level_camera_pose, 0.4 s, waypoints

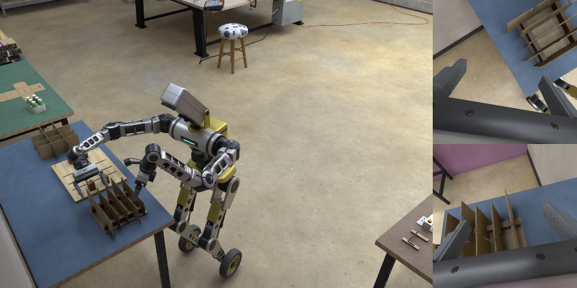R -575 1214 1325, 51 59 -63, -79 3 -61, 110. L -344 1110 1220, -40 92 -2, 10 6 99, 110. Base. Camera 1422, -1 58 81, 100 1 0
R356804581551559437421503439110 L414777555460592498510506599110 B500500500

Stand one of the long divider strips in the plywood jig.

R354803581547562437420500440110
